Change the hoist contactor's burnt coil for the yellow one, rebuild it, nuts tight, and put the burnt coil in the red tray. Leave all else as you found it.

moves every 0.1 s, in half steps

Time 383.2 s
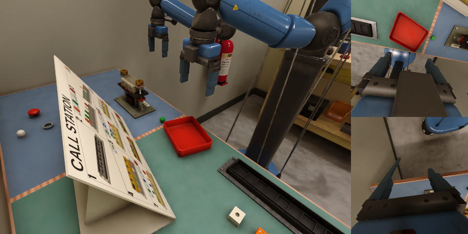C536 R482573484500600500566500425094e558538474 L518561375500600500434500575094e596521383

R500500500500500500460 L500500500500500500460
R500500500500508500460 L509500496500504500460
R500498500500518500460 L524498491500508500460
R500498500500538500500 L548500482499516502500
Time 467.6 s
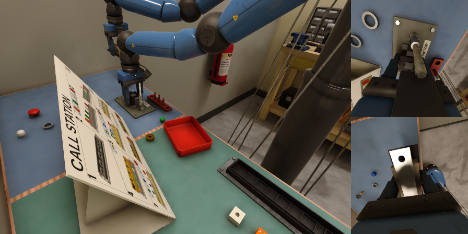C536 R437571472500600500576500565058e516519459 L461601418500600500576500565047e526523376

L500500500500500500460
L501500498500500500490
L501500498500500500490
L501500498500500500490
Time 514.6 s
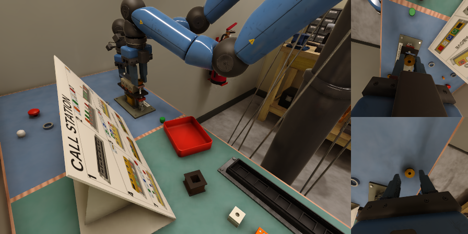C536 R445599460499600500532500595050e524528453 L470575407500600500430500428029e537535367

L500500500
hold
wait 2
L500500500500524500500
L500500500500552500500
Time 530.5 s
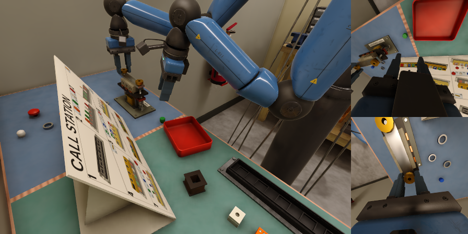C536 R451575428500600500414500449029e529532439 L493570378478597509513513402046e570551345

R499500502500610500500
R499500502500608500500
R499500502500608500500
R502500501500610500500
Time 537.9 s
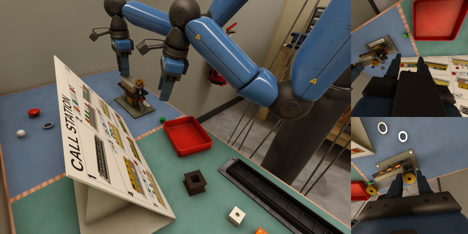C536 R451576429500600500455500589038e529532440 L493570379478597509513512402046e570551345

R500500500500508500500
R500498500500462500500
R500498500500424500500
R500500500500402500500
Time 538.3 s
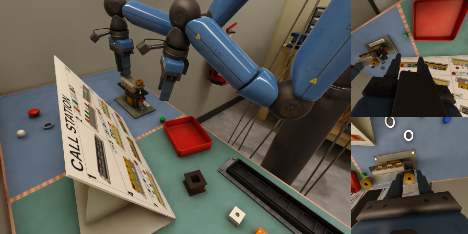C536 R451575429500600500426500567038e529532440 L493570379478597509513512402046e570551345

R500500500500394500500
R500498500500390500500
R501498498500390500500
R501500498500392500500
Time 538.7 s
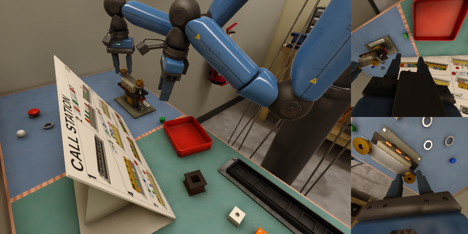C536 R451575429500600500400500491038e529532439 L493570379478597509513512402046e570551345

R500500500500392500500
R500500500500390500500
R500498500500390500500
R502500501500392500500
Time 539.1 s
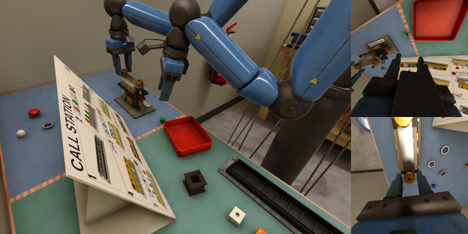C536 R451575429500600500439500421038e529532439 L493570379478597509513512402046e570551345

R502500501500392500500
R500500500500390500500
R500498500500390500500
R500498500500392500500
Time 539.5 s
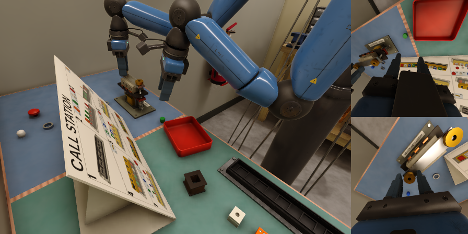C536 R451575429500600500518500402038e529532440 L493570379478597509513512402046e570551345

R500500500500392500500
R500500500500390500500
R500500500502390501500
R502498501502392501500
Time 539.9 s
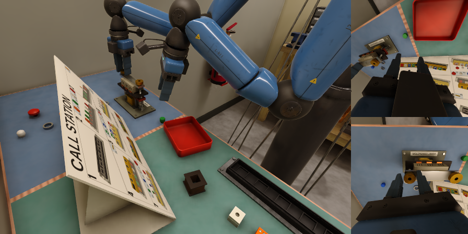C536 R451576429499600500585500447038e529532440 L493570379478597509513512402046e570551345

R503498499500392500500
R500500500500390500500
R500500500500390500500
R500500500500392500500
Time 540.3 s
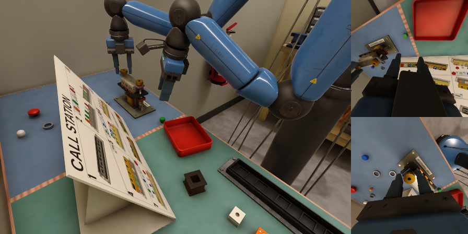C536 R451575429500600500596500526038e529532440 L493570379478597509513512402046e570551345

R500500500500392500500
R500500500502390501500
R500498500502390501500
R500498500500394500462
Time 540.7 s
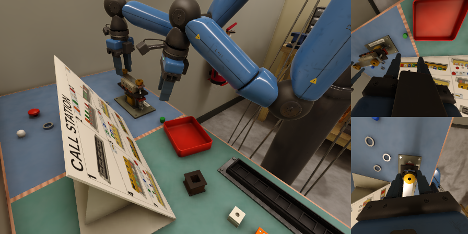C536 R451575429500600500546500589038e529532439 L493570379478597509513512402046e570551345

R500498500500416500500
R502500501500440500500
R503500499500468500500
hold
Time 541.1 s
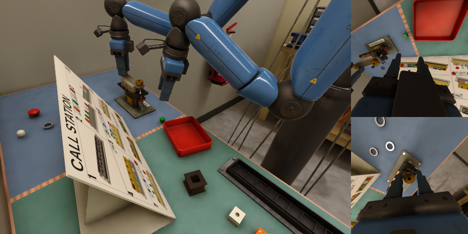C536 R451575429500600500509500600038e529532440 L493570379478597509513512402046e570551345

R500500500
hold
hold
hold
hold
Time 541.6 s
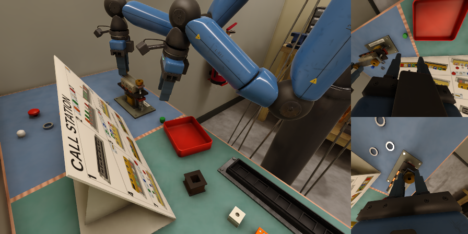C536 R451576429500600500510500600029e529532440 L493570379478597509513512402046e570551345

R500498500500524500500
R500498500500550500500
R500498500500578500500
R500498500500598500500
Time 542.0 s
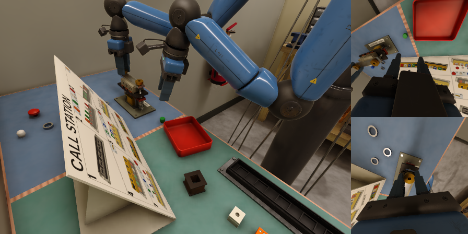C536 R451576429500600500544500590029e529532439 L493570379478597509513512402046e570551345

R500498500500606500500
R500498500500608500500
R500498500500610500500
R500498500500610500500
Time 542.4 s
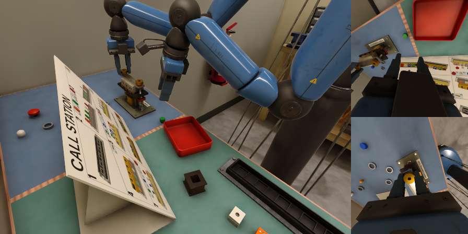C536 R451576429500600500595500530029e529532439 L493570379478597509513512402046e570551345

R500498500500610500500
R502498501500610500500
R502498501500610500500
R502498501500608500500
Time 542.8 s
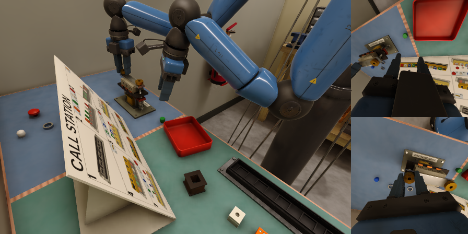C536 R451576429500600500586500449029e529532439 L493571379478597509513512402046e570551345

R502498501500608500500
R502498501500610500500
R502498501500610500500
R502498501500610500500
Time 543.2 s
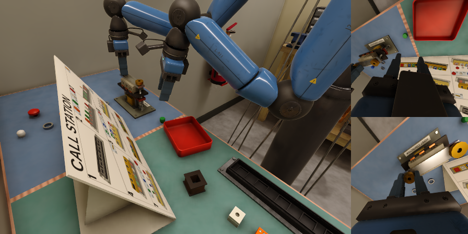C536 R451576429500600500521500402029e529532439 L493571379478597509513512402046e570551345

R502498501500610500500
R502498501500608500500
R502498501500608500500
R503498499500610500500
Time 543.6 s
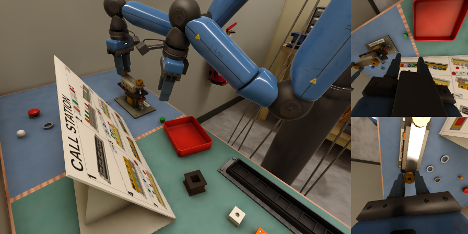C536 R451576429500600500442500419029e529532440 L493571379478597509513512402046e570551345

R501498498500610500500
R501498498500610500500
R500498500500608500500
R500498500500608500500
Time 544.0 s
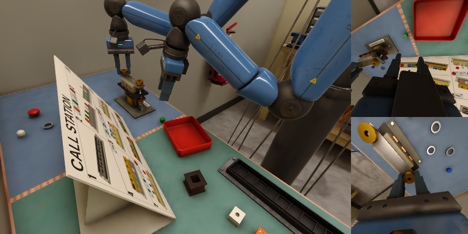C536 R451576429500600500401500488029e529532440 L493570379478597509513512402046e570551345

R500498500500610500500
R500498500500610500500
R500498500500610500500
R500498500500606500510
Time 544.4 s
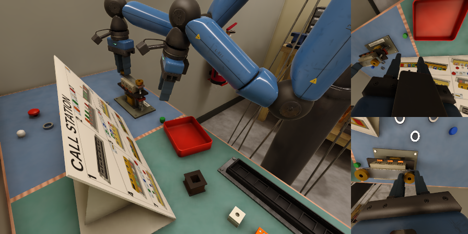C536 R451576429500600500424500566029e529532440 L493570379478597509513512402046e570551345

R500498500500586500500
R500498500500556500500
R500498500500508500500
R500500500500462500500
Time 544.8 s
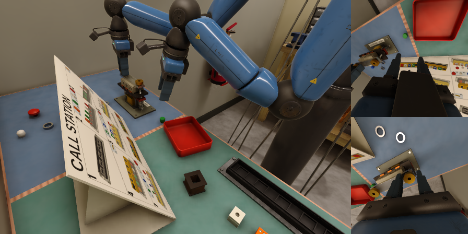C536 R451576429500600500456500590039e529532440 L493570379478597509513512402046e570551345

R501500498500424500500
R503500499500400500500
R502500501500392500500
R500500500501392498500
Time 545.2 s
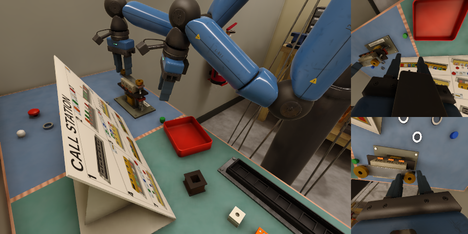C536 R451576429500600500409500542039e529532440 L493570379478597509513512402046e570551345

R500500500501392498500
R500498500500390500500
R500498500500390500500
R500500500500392500500
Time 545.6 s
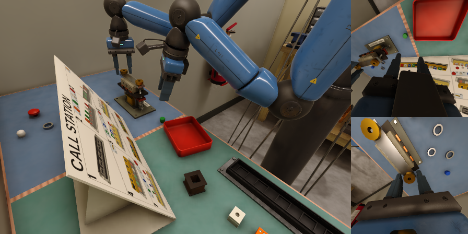C536 R451576429500600500408500461039e529532439 L493570379478597509513512402046e570551345

R500500500500392500500
R502500501500390500500
R502498501500390500500
R500498500500392500500
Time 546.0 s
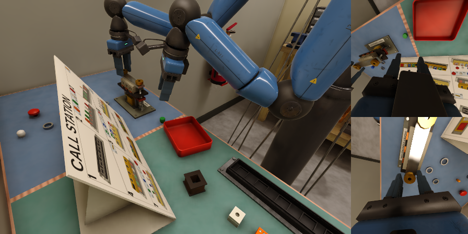C536 R451576429500600500467500406039e529532440 L493570379478597509513512402046e570551345

R500500500500392500500
R500500500500390500500
R500500500500390500500
R500500500500392500500
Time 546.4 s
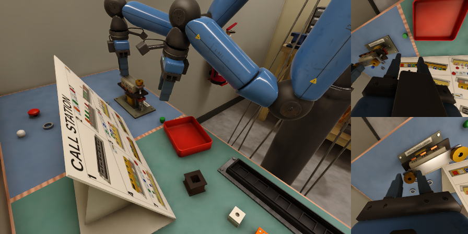C536 R451576429500600500547500412039e529532440 L493570379478597509513512402046e570551345

R500498500500392500500
R501498498500390500500
R501500498500390500500
R502500501502392501500
